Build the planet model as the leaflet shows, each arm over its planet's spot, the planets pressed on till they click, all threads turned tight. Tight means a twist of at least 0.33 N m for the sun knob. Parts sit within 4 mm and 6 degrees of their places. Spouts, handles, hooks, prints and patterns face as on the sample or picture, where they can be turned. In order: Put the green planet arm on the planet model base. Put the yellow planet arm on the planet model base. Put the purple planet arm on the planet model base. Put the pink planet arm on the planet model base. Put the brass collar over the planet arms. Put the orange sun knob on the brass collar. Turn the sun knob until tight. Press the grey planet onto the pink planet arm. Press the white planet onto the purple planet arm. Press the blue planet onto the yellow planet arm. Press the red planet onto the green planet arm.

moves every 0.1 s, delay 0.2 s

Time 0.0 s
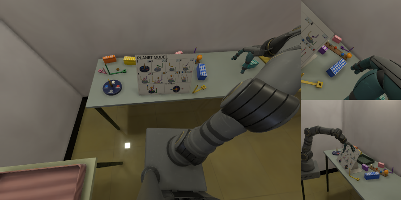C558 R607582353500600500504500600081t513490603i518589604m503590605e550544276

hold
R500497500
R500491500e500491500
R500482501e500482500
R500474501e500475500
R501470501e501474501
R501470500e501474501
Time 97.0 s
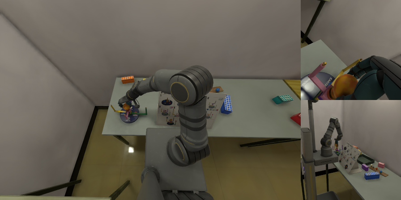C558 R457652333499600499401499515040t512511605i518563605m503564606e524551295

R501501502500566500500
R501502502500566500500
R501502502500566499500
R502501502500566499500
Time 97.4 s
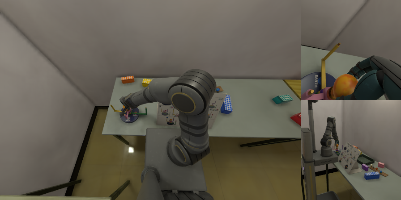C558 R457652333499600500442500582040t512511605i518563605m503564606e523548288

R502501502500566500500
R502502501500566500500
R502502501500566500500
R502501501500566500500
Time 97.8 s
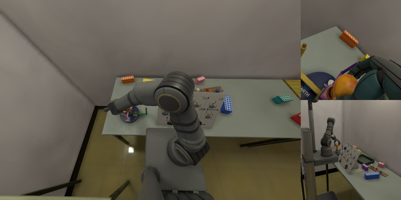C558 R458652334499600500519500598040t512511605i518563605m503563606e514553290

R502501501500566500500
R502501501500566500500t503521496
R503501501500566500500
R503501500500566500500
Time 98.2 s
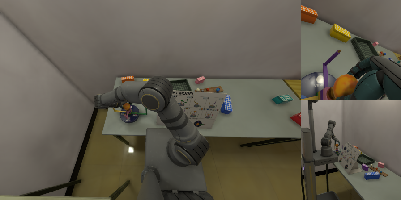C558 R458652334499600501584500554040t512511605i518563605m503564606e503563297

R502502500500566500500
R502502500499563500500e504532530
R502501500499550500500e511526529
R502501501499535500500
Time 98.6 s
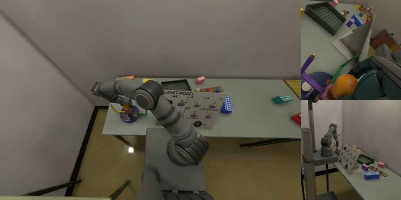C558 R459652334500600501597500477040t512511605i518563605m503564606e498574303

R501501501500519500500
hold
hold
Re502503504
